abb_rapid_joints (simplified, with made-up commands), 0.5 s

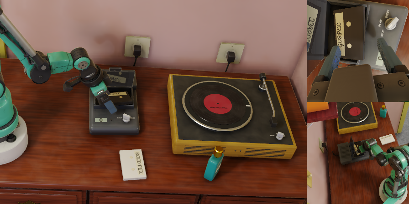R joints 14 5 153 4 65 -2, 281 -60 821, 43 -5 -90, -21 -98 -5, 64. Camera -224 -772 1658, 50 53 -69, 79 -60 11
MoveAbsJ [14.3,5.2,152.6,3.9,64.6,-2.3], v10, fine, tool0;
g_MoveTo 64.0;

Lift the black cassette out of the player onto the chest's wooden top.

MoveAbsJ [4.3,0.3,149.5,-6.6,65.8,13.0], v100, fine, tool0;
